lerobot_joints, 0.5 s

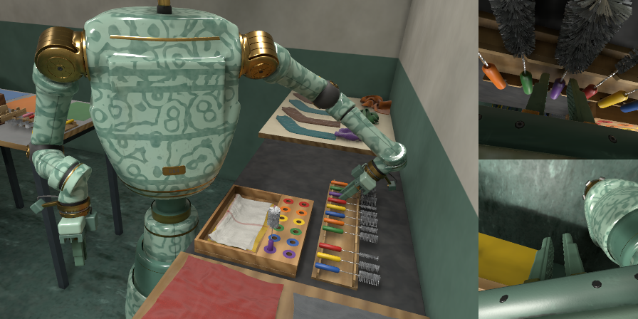R joints -19 20 -13 134 147 123 75, 247 -237 46, 13 -1 -99, -99 9 -13, 15. L joints -36 58 21 68 125 -115 57, 83 573 29, -33 -49 -81, 83 -55 0, 26. Torso joints 405. Base. Camera 987 -77 646, -86 26 -43, 27 96 5
{"right_j1.pos": -19.2, "right_j2.pos": 19.8, "right_j3.pos": -12.6, "right_j4.pos": 133.7, "right_j5.pos": 146.8, "right_j6.pos": 122.6, "right_j7.pos": 75.2, "right_grip.pos": 14, "left_j1.pos": -36.0, "left_j2.pos": 57.8, "left_j3.pos": 20.8, "left_j4.pos": 67.8, "left_j5.pos": 125.1, "left_j6.pos": -115.5, "left_j7.pos": 57.0, "left_grip.pos": 23, "t1.pos": 405.3, "forward.pos": 0.0, "left.pos": 0.0, "turn_left.pos": 0.0}

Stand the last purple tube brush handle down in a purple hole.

{"right_j1.pos": -19.2, "right_j2.pos": 19.8, "right_j3.pos": -12.6, "right_j4.pos": 133.7, "right_j5.pos": 146.8, "right_j6.pos": 122.6, "right_j7.pos": 75.2, "right_grip.pos": 14, "left_j1.pos": -35.7, "left_j2.pos": 57.8, "left_j3.pos": 20.6, "left_j4.pos": 67.7, "left_j5.pos": 124.9, "left_j6.pos": -115.4, "left_j7.pos": 56.9, "left_grip.pos": 19, "t1.pos": 405.3, "forward.pos": 0.0, "left.pos": 0.0, "turn_left.pos": 0.0}
